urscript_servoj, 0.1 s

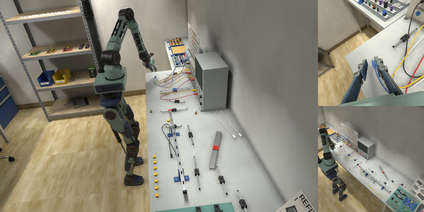R joints -61 45 -11 129 -27 -36 17, 321 435 91, 24 59 -77, 92 -39 -1, 26. Torso joints 442. Base. Camera 342 -1589 994, -1 84 -55, 99 -6 -10
servoj([-1.0647, 0.7846, -0.1965, 2.2515, -0.4678, -0.6278, 0.2892])
rq_move(207)
set_torso([0.442])
set_base([0.000, 0.000, 0.0000])

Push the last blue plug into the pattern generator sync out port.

servoj([-1.0358, 0.8362, -0.1900, 2.2304, -0.5090, -0.6747, 0.2676])
set_base([0.000, 0.000, 0.0001])
